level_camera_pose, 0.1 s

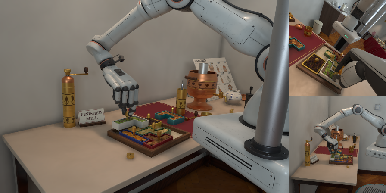R -61 308 936, 6 100 2, 75 -3 -67, 1, tips 22 52 176, 23 83 178, 10 64 89, -15 61 80, -31 57 75. Camera 407, 1 25 97, 100 -4 0
R485577484506600502575497433001t500500500i500500500m500500500r500500500l500500500

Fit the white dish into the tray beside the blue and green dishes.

R485579484506600502575497433000t503518494i502483494m500499500l501500500
